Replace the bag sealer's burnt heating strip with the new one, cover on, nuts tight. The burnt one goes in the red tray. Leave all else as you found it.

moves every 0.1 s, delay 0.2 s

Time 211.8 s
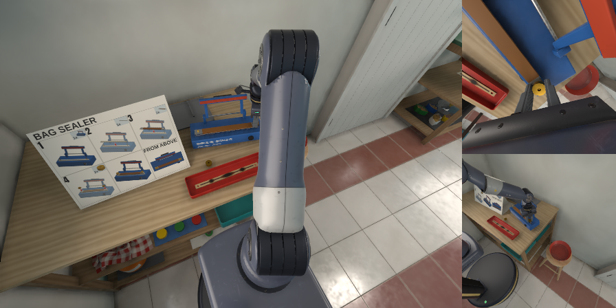C554 R527662406500600500524500597025e526551339 E478554

R501499498500528500500
hold
R500499498500503500500
hold
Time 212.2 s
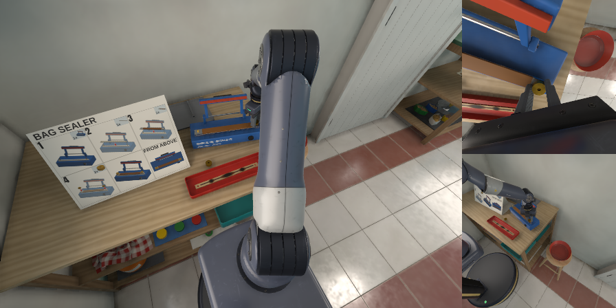C554 R527662406500600500568500573026e526551339 E478554

hold
R500499498500501500517
hold
hold
hold
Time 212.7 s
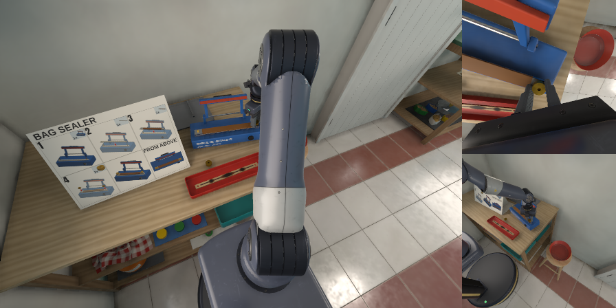C554 R527662406500600500569500573026e526551339 E478554

hold
hold
R500490499
R500481498500497500500
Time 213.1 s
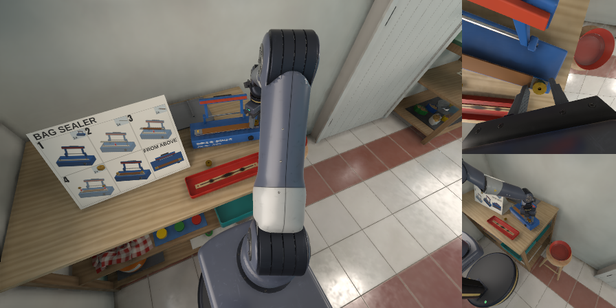C554 R527661406500600500569500572043e526551339 E478554

R496480496500485500500
R491484493500472500500
R487490490500459500500
R485496487500450500500
